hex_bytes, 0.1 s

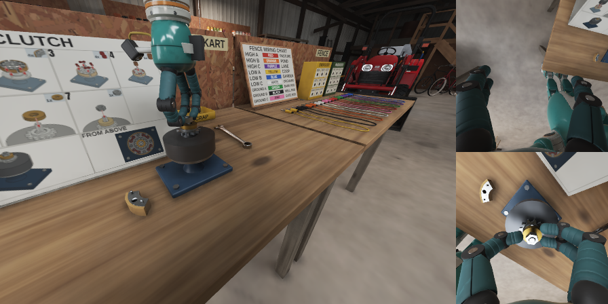R -82 95 282, 0 100 0, 10 0 100, 24, tips 0 -21 129, 12 20 130, -12 20 131. L -490 -215 -111, 0 100 0, 70 0 72, 126, tips 0 75 145, 12 -74 147, -12 -74 147. Base. Head -46 30. Camera 211, 0 50 87, 100 0 0

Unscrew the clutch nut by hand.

7FB8087FD8007FF966CFF800800800800800800800800800800800800800800800000800800800800800800800800800800800800800800
